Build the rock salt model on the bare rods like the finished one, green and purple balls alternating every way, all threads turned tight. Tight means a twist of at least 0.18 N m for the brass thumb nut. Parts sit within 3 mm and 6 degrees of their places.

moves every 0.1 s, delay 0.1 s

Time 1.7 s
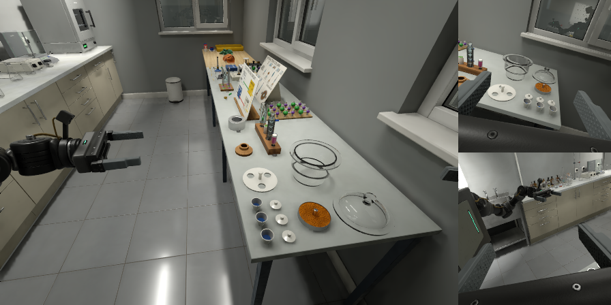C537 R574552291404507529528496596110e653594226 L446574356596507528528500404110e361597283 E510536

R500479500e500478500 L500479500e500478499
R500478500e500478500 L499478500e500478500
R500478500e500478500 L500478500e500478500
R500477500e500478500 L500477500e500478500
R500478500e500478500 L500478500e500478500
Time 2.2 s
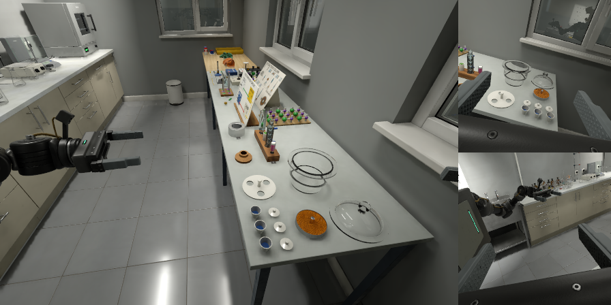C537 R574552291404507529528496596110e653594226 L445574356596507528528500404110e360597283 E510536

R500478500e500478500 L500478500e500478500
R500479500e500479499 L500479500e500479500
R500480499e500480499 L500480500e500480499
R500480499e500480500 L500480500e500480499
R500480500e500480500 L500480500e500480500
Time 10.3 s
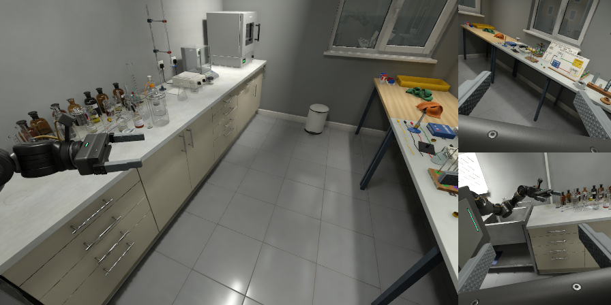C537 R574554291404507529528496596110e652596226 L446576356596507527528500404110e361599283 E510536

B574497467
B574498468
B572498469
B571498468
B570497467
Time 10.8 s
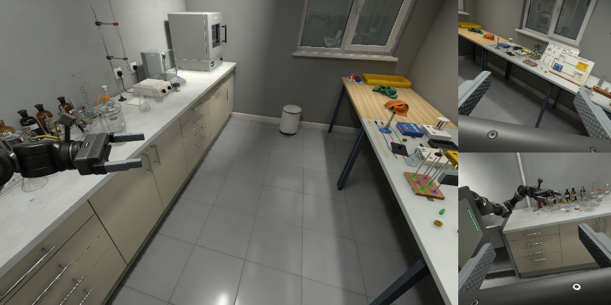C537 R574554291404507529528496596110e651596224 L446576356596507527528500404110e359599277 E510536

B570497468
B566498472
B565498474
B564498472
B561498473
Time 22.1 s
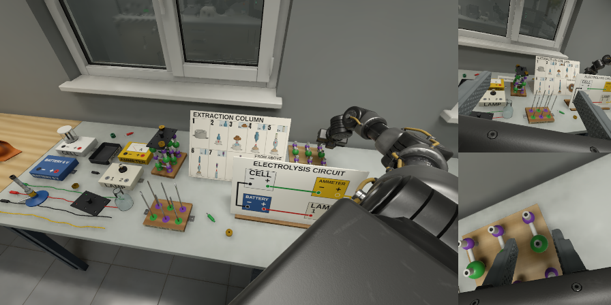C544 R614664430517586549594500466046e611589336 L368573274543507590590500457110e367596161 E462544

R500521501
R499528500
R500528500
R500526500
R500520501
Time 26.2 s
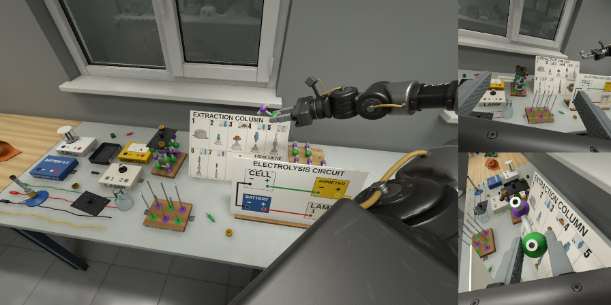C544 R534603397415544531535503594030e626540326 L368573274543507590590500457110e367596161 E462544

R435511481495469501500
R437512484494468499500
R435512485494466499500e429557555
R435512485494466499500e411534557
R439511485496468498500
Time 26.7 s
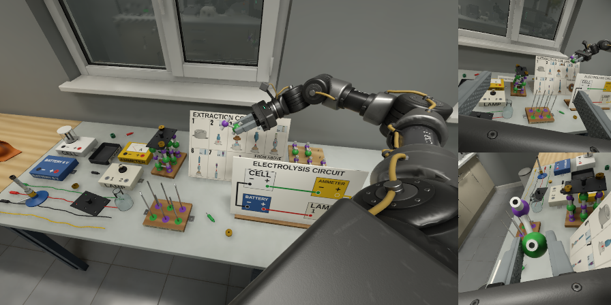C544 R498609388413541472475513596030e596572353 L368573274543507590590500457110e367596161 E462544

R445512484498470497500
R453511484502473496500
R459510484505475496500
R464511485507478496500
R463513483510478496500e426470501
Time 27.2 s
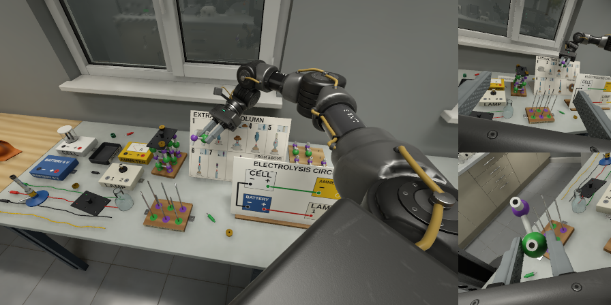C544 R477614381435545439438514577030e557565367 L368573274543507590590500457110e367596161 E462544

R459519477516475494500e437470495
R456523469521474492500e446471491
R455526464524476492500e452475489
R456526463525480493500e455483486
R459525466523484494500
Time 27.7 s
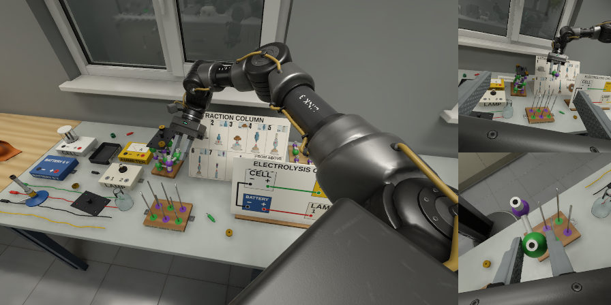C544 R453626365472574439410502544030e520549363 L368573274543507590590500457110e367596161 E462544

R466521474518489495500
R478518485511494496500
R489512494505498498500
R497506499
hold
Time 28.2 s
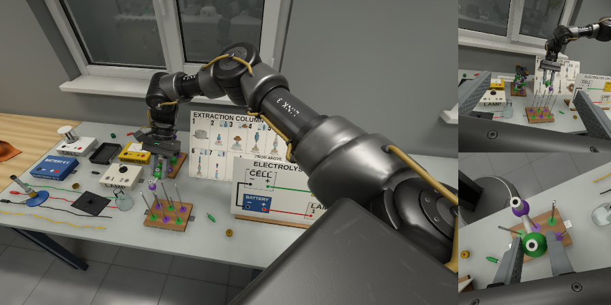C544 R442633357483586452406500534030e508548359 L368574274543507590590500457110e368596161 E462544

hold
hold
R500503498500499499500
R500507497500498499500
R500509498500498499500
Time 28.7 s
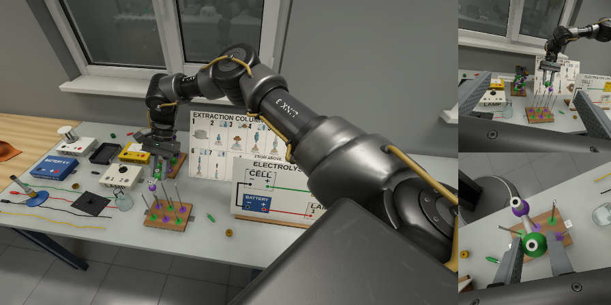C544 R442634357483586451406501533030e507549358 L368573274543507590590500457110e367596161 E462544

R501509500
R500509500
R500511500
R500517500
R500526500
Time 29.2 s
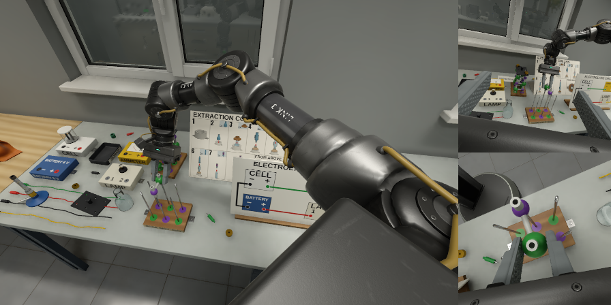C544 R442640357484586451405501532030e505552357 L368573274543507590590500457110e367596161 E462544

R500536500
R500543500
R501546500
R501547500
R500545500
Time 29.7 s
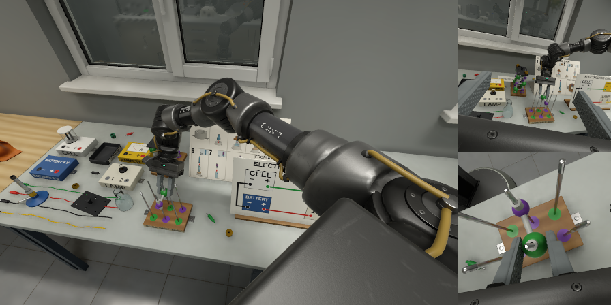C544 R442659357485586451405501532030e500565354 L368573274543507590590500457110e367596161 E462544

R500544500
R500536499
R500525499501500500511
R500513500
hold
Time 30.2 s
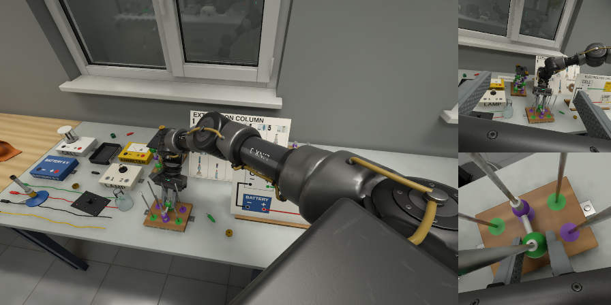C544 R442678357485586452405501532030e494582346 L368573274543507590590500457110e367596161 E462544

hold
hold
hold
hold
R500487500
R501472500
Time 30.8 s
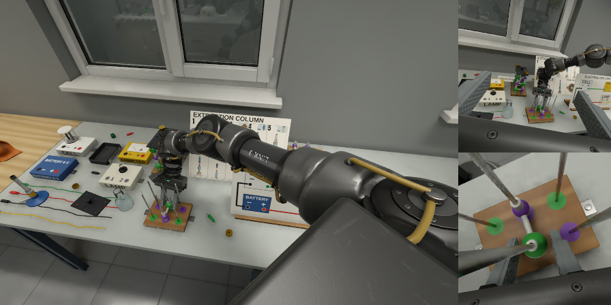C544 R442676356485586452405501532041e495581347 L368573274543507590590500457110e367596161 E462544

R500454501
R501443499
R500435500
R501433500499500500500e516454514
R504433501498502501500
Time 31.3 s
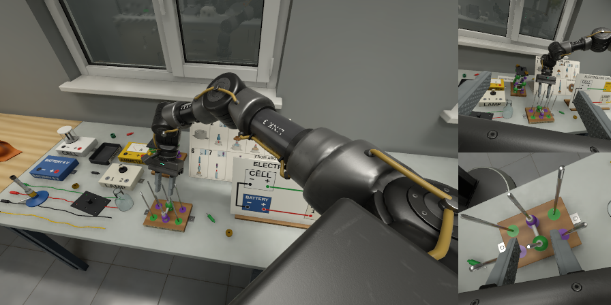C544 R442648357484586452405501532041e503558356 L368573274543507590590500457110e367596161 E462544

R510436502497505503505
R523443506497513508500
R535450510497521513500
R545456513496526516500
R551459515494529518500
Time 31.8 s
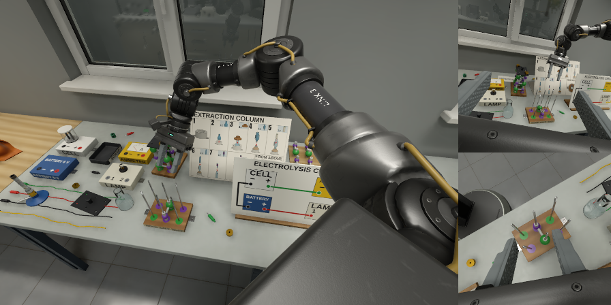C544 R452622360463581455415490552046e530546366 L368573274543507590590500457110e368596161 E462544

R555466516492530517500
R557472517489529514500
R559479519487529512500
R560485519486529510500
R562491520486529508500
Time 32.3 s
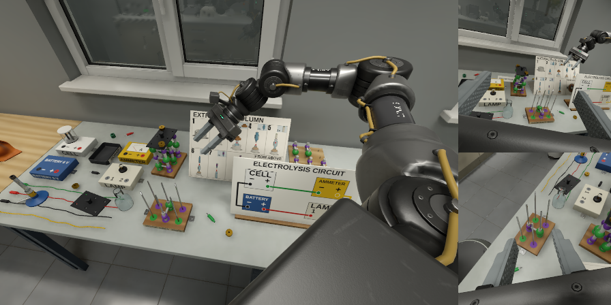C544 R484607369424560476460487591046e593555357 L368573274543507590590500457110e367596161 E462544

R564494519486529506500
R564498519487529503500
R564502519487528501500
R563507519488528498500
R563512519488528496500e533498460
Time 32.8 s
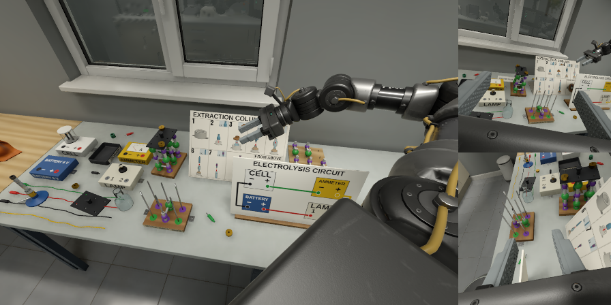C544 R516607379416554504510507599046e621556334 L368573274543507590590500457110e367596161 E462544

R562516518489527494500e527499463
R562520517489526493500e522500468
R561524517490525492500
R559528517491524492500
R557531517491523493500
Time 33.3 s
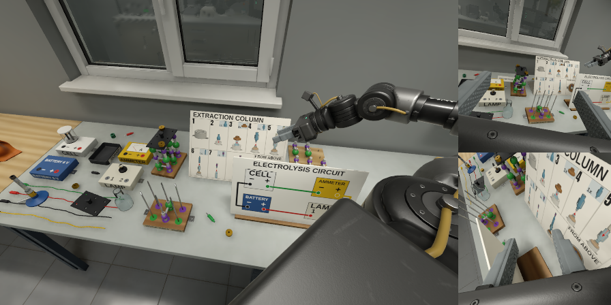C544 R547617388431566529554521582046e632555319 L368573274543507590590500457110e367596161 E462544

R555534517491522494500
R553538517491522494500e502502496
R550541518491523494500
R546545519491524493500
R542548519491525490500
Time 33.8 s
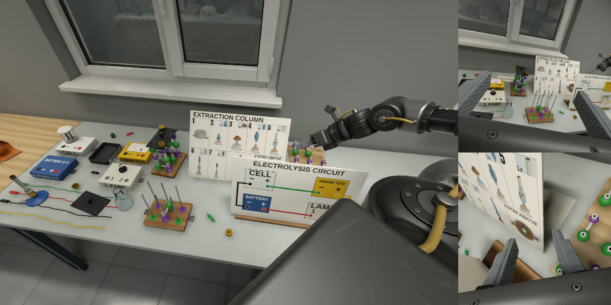C544 R571634396450576540581525554046e633555316 L368573274543507590590500457110e367596161 E462544

R540552519491525487500
R537553519492525485500
R533551517493523485500
R528546514495519485500
R519535508497513488500
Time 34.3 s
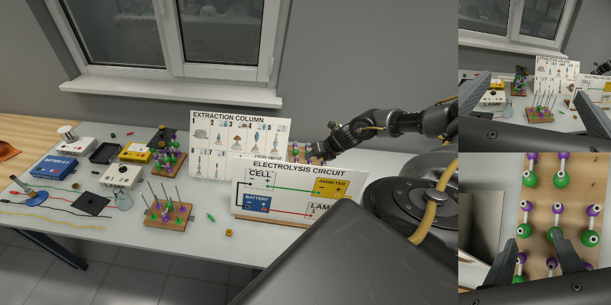C544 R590660404486590542599509513046e624558330 L368573274543507590590500457110e367596161 E462544

R510524504498507492500
R503513501
hold
hold
hold
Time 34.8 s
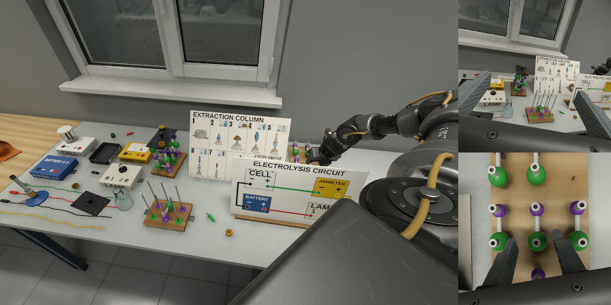C544 R594669406498591541600500504046e617561339 L368573274543507590590500457110e367596161 E462544

hold
R500512500
R500523500
R500528500
R499523501
R500514500
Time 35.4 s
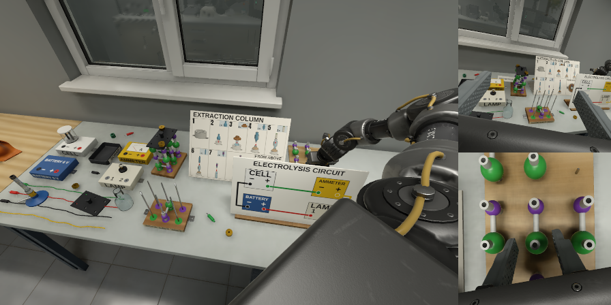C544 R594676406498591541600500504046e614564342 L368573274543507590590500457110e367596161 E462544

hold
hold
R500499499500500500479
hold
hold
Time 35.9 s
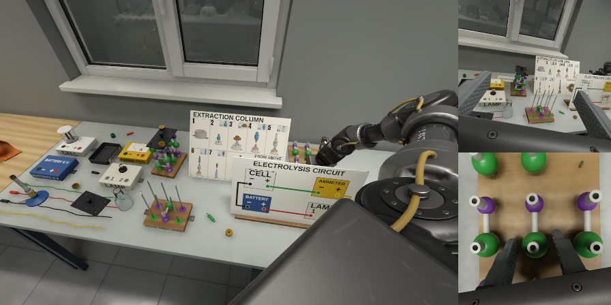C544 R594679406498591541600500504046e612566343 L368573274543507590590500457110e367596161 E462544

hold
R500500500
hold
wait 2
R500491500500500500504
R500481500
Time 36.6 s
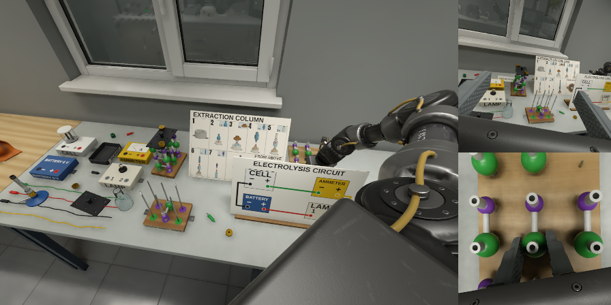C544 R594679406498591541600500504030e612566343 L368573274543507590590500457110e367596161 E462544

R500465500
R499453499501500500500
R492443494503500500500
R485438489506501501500e528486466
R479436485510501502500e527492463
